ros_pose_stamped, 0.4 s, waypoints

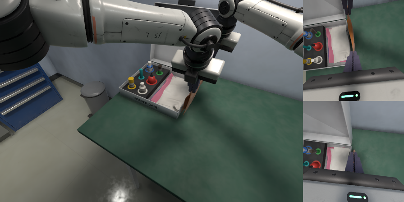R 676 -312 155, 30 -11 -95, -58 -81 -9, 2. L 515 -195 155, 36 -26 -90, -58 -81 0, 2. Base. Head -5 46. Camera 150 -7 482, 69 -6 -72, -9 -100 0
right_pose: {position: {x: 0.6759, y: -0.3119, z: 0.1547}, orientation: {x: 0.937, y: -0.311, z: 0.161, w: 0.004}}
right_gripper: {position: 0.0024}
left_pose: {position: {x: 0.5149, y: -0.1952, z: 0.1552}, orientation: {x: 0.927, y: -0.298, z: 0.215, w: 0.069}}
left_gripper: {position: 0.0023}
base: {forward: 0.0000, left: 0.0000, turn_left: 0.000}
head: {pan: -0.089, tilt: 0.802}

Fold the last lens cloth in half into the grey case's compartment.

right_pose: {position: {x: 0.6758, y: -0.3118, z: 0.1548}, orientation: {x: 0.937, y: -0.309, z: 0.160, w: 0.005}}
right_gripper: {position: 0.0032}
left_pose: {position: {x: 0.5151, y: -0.1950, z: 0.1557}, orientation: {x: 0.928, y: -0.298, z: 0.215, w: 0.068}}
left_gripper: {position: 0.0032}
head: {pan: -0.087, tilt: 0.802}
